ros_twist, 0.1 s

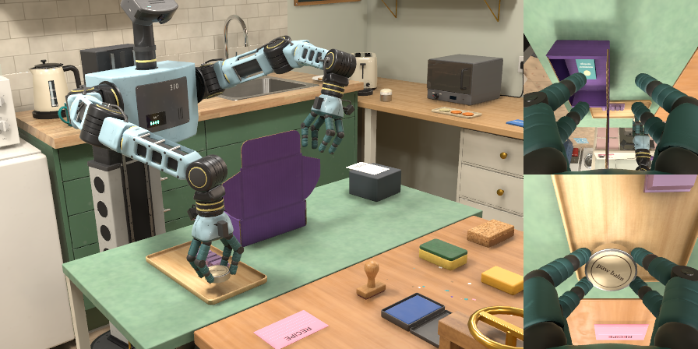R 630 -324 49, 6 -1 -100, 22 98 0, 40, tips 19 -28 131, 19 29 131, -19 29 131, -19 -28 131. L 590 121 220, -8 -33 -94, 97 -23 0, 50, tips 19 33 131, 19 -33 131, -19 -33 131, -19 33 131. Base. Camera 1486 -1147 653, -62 72 -31, 76 65 -4

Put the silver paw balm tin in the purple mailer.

right_twist: {linear: {x: -0.153, y: 0.070, z: 0.061}, angular: {x: -0.01, y: -0.05, z: 0.64}}
right_gripper: {position: 0.025}
right_thumb: {thumb_x: 0.000, thumb_y: 0.000, thumb_z: 0.000}
right_index: {index_x: 0.000, index_y: 0.000, index_z: 0.000}
right_middle: {middle_x: 0.000, middle_y: 0.000, middle_z: 0.000}
right_ring: {ring_x: 0.000, ring_y: 0.000, ring_z: 0.000}
left_twist: {linear: {x: 0.000, y: 0.000, z: 0.000}, angular: {x: 0.00, y: 0.00, z: 0.00}}
left_gripper: {position: 0.050}
left_thumb: {thumb_x: 0.000, thumb_y: 0.000, thumb_z: 0.000}
left_index: {index_x: 0.000, index_y: 0.000, index_z: 0.000}
left_middle: {middle_x: 0.000, middle_y: 0.000, middle_z: 0.000}
left_ring: {ring_x: 0.000, ring_y: 0.000, ring_z: 0.000}
cmd_vel: {linear: {x: 0.000, y: 0.000}, angular: {z: 0.00}}
